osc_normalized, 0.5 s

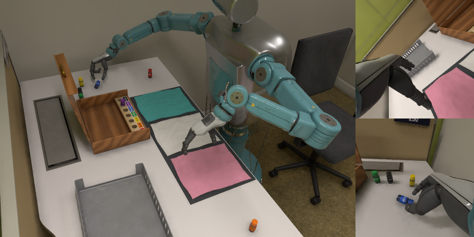R 629 -437 41, 26 51 -82, 89 -45 0, 19, tips 15 23 124, 15 70 125, 6 44 74. L 447 350 201, 0 0 -100, -100 0 0, 96, tips 15 12 123, 21 -106 124, 4 -106 125. Base. Camera 865 978 955, -35 -68 -65, -91 42 5

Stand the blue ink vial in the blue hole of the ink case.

[0.007, 0.008, -0.079, 0.000, 0.000, 0.000, 0.60, -0.006, 0.000, -0.003, 0.001, 0.004, -0.003, 0.000, 0.000, 0.000, 0.000, 0.000, 0.000, 0.000, 0.000, 0.000, -1.00, 0.000, 0.000, 0.000, 0.000, 0.000, 0.000, 0.000, 0.000, 0.000, 0.000, 0.000, 0.000]
